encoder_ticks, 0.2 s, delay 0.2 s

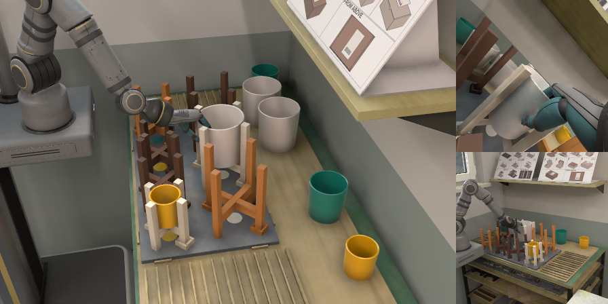R joints 49 20 8 128 115 37 -146, 465 -194 167, 37 1 -93, 93 -2 37, 3, tips 12 30 105, 20 45 106, 5 46 105. Torso joints 589. Base. Camera 317 -1292 929, 16 79 -59, 98 -20 -1
2608,2274,2143,3503,3354,2465,389,3,12,30,105,20,45,106,5,46,105,589,0,0,2048

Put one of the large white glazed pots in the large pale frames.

2610,2276,2142,3504,3357,2470,385,14,13,24,105,20,54,106,5,54,105,589,0,0,2048
